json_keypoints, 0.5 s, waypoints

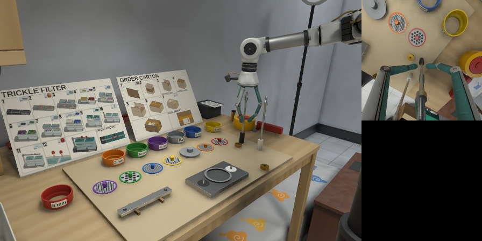R 436 -482 941, -1 0 -100, -18 -98 0, 27, tips 0 -20 199, 17 10 199, -17 10 199. Base. Camera 117 557 1301, 49 -80 -33, -85 -53 2
{"arm": {"points": [436.7, -482.0, 1060.9, 440.1, -459.0, 940.9, 431.5, -505.0, 941.0], "thumb": [0.0, -20.0, 198.8], "index": [17.2, 9.9, 198.8], "middle": [-16.8, 9.7, 198.8]}, "base": [0.0, 0.0, 0.000]}

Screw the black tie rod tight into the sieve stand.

{"arm": {"points": [436.9, -481.7, 1044.1, 440.9, -458.2, 924.0, 432.1, -505.5, 924.1], "thumb": [0.0, -20.9, 199.8], "index": [17.4, 10.0, 199.7], "middle": [-18.0, 10.0, 199.7]}, "base": [0.0, 0.1, 0.000]}
